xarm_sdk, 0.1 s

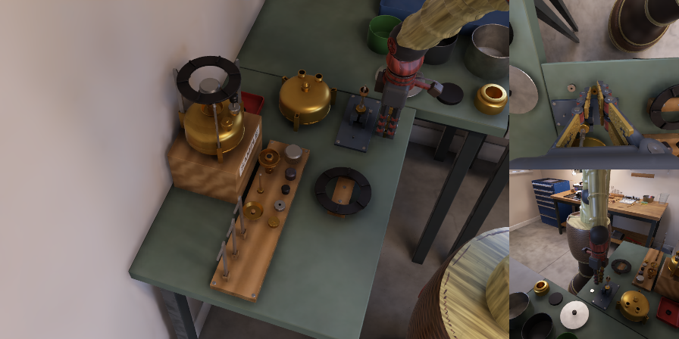R 503 -235 42, 0 0 -100, -43 90 0, 13. Camera 83 616 1162, 41 -40 -82, -71 -70 -2
arm.set_servo_cartesian([503.4, -235.0, 41.6, -179.9, 0.2, -154.5])
arm.set_gripper_position(84)

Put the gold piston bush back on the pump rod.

arm.set_servo_cartesian([502.7, -234.9, 75.8, -180.0, 0.0, -154.5])
arm.set_gripper_position(60)
